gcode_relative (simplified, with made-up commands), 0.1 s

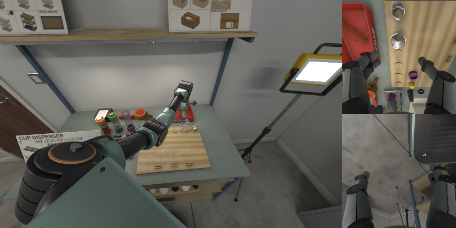R 74 -278 541, 14 -4 -99, 5 100 -4, 126, tips 0 -75 146, 12 74 147, -12 74 147. L 639 313 1028, 0 0 -100, -80 -61 0, 84, tips 0 51 146, 12 -50 147, -12 -50 147. Base. Head 35 43. Camera 121 47 1599, 59 42 -69, 57 -82 0

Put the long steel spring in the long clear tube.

T1 G91 G1 X0.0 Y-0.3 Z-0.2
T2 G91 G1 X4.2 Y-6.8 Z-1.1 A0.0 B0.0 C0.0 S84.4
